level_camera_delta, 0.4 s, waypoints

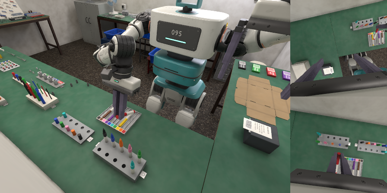R -90 412 370, -11 98 -18, -86 0 52, 14. L 270 191 287, 0 100 0, -82 0 57, 128. Base. Camera 604, 2 65 76, 100 -3 0

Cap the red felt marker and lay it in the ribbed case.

R507604551533500480486 L500499500 B500500500
